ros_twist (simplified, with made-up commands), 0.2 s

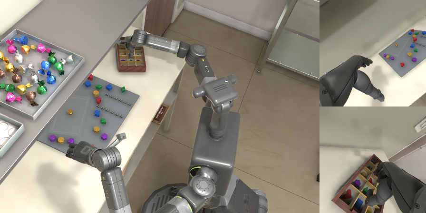R 563 -571 71, 0 0 -100, 52 -86 0, 31, tips 16 15 109, 16 79 111, 6 43 74, -10 41 66, -21 39 60. L 495 238 267, 6 -17 -98, -94 33 -11, 96, tips 15 12 123, 21 -106 124, 4 -106 125, -13 -107 122, -28 -104 102. Base. Camera 217 907 1495, 5 -63 -77, -96 -24 13

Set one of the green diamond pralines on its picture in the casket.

right_twist: {linear: {x: -0.038, y: 0.211, z: 0.000}, angular: {x: -0.03, y: -0.01, z: 0.36}}
right_gripper: {position: 0.018}
right_thumb: {thumb_x: 0.002, thumb_y: 0.039, thumb_z: -0.001}
right_index: {index_x: 0.002, index_y: -0.043, index_z: 0.001}
right_middle: {middle_x: 0.000, middle_y: 0.000, middle_z: 0.000}
right_ring: {ring_x: 0.000, ring_y: 0.000, ring_z: 0.000}
right_little: {little_x: 0.000, little_y: 0.000, little_z: 0.000}
left_twist: {linear: {x: 0.001, y: 0.002, z: -0.001}, angular: {x: 0.00, y: 0.00, z: 0.00}}
left_gripper: {position: 0.096}
left_thumb: {thumb_x: 0.000, thumb_y: 0.000, thumb_z: 0.000}
left_index: {index_x: 0.000, index_y: 0.000, index_z: 0.000}
left_middle: {middle_x: 0.000, middle_y: 0.000, middle_z: 0.000}
left_ring: {ring_x: 0.000, ring_y: 0.000, ring_z: 0.000}
left_little: {little_x: 0.000, little_y: 0.000, little_z: 0.000}
cmd_vel: {linear: {x: 0.000, y: 0.000}, angular: {z: 0.00}}
